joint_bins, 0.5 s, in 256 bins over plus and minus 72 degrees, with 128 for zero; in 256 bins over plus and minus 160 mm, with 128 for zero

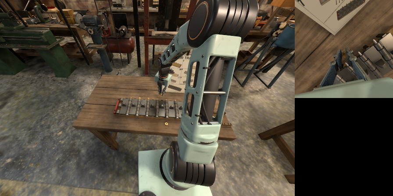R joints 11 29 13 109 -16 39 48, 518 -24 69, 8 -6 -99, -59 -80 0, 16. Torso joints 359. Base. Camera -4 129 641, 64 -5 -77, -8 -100 0

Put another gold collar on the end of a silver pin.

139 142 143 106 134 159 94 0 128 128 128 128
